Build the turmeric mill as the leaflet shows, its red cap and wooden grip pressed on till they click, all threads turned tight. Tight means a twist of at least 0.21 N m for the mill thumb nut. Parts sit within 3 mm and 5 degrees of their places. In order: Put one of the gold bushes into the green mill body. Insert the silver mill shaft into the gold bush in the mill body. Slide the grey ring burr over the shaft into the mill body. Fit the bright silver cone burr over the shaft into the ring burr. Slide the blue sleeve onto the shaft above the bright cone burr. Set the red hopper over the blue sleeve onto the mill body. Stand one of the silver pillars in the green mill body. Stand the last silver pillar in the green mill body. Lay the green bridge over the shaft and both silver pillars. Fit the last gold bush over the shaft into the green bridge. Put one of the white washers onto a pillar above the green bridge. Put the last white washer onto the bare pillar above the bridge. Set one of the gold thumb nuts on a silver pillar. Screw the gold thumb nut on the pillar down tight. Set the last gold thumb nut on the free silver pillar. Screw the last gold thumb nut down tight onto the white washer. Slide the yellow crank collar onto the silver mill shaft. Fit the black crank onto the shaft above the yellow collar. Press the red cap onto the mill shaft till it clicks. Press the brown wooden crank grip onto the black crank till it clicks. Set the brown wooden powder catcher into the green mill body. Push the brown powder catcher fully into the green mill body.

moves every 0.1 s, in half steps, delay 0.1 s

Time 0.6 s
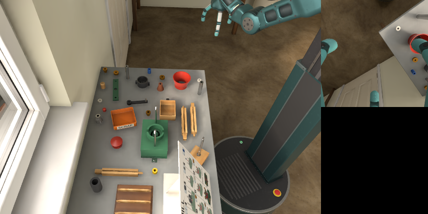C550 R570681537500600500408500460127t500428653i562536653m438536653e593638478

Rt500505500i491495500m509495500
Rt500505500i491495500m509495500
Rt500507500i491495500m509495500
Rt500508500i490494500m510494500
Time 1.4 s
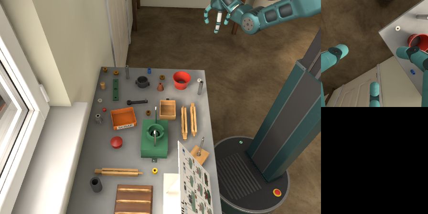C550 R569681536500600500409500458081t500446653i540523653m460523653e593638477

Rt500509500i489494500m511494500 B493500547
Rt500512500i489493500m511493500 B492500557
Rt500512500i495497500m505497500 B491499566
R498500498t500513499i495497499m505497499 B489499573
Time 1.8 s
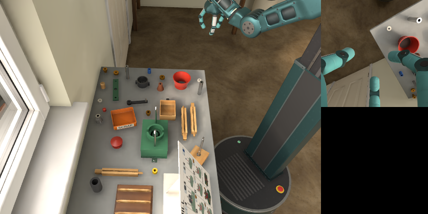C550 R559681525500600500416500446053t500458653i527516653m473516653e590638470

Rt500510499i498499499m502499499 B488499577
Rt500508497i487492495m513492495 B488499580
Rt500502500i499499500m501499500 B488499583
Rt500502500i498499500m502499500 B487499583
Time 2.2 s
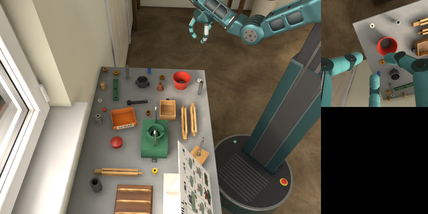C550 R546681505500600500430500428033t500471651i519511650m481511650e589638458

Rt500511497i489494495m511494495 B487499581
Rt500500501i503502501m497502501 B488499578
Rt500499501 B489499572
Rt500496502 B490499565
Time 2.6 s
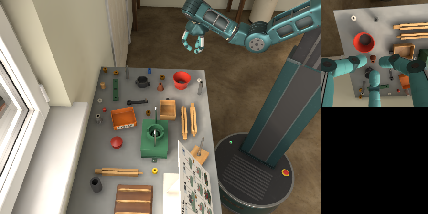C550 R538681483500600500448500414027t500475651i517510650m483510650e591638447

B492499556
B493499546
R500500500 B495500535
B496500524
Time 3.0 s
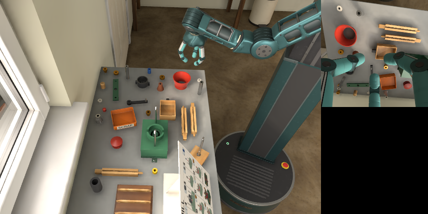C550 R536681467500600500462500407037t500473652i523513652m477513652e593638441

R500500503 B499500512
R500500503 B500500502
B503500493
B505500486
